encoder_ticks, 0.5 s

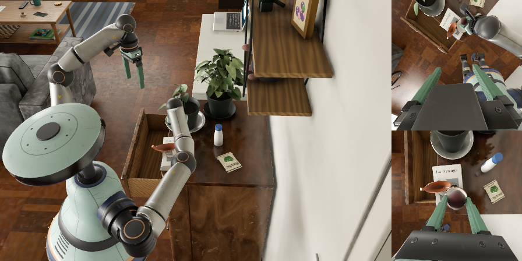R joints 97 -18 -85 43 85 -77 -158, 537 171 1014, 28 23 -93, 64 -77 0, 43. L joints 164 18 -144 60 -26 115 -159, 382 232 1337, 0 0 -100, 0 -100 0, 80. Torso joints 334. Camera -210 -835 2139, 48 58 -67, 75 -66 -3
3148,1839,1077,2534,3011,1174,250,43,3915,2254,405,2727,1748,3354,236,80,334

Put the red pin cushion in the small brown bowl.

3153,1838,1077,2532,3015,1171,249,41,3912,2250,407,2714,1748,3362,233,80,283
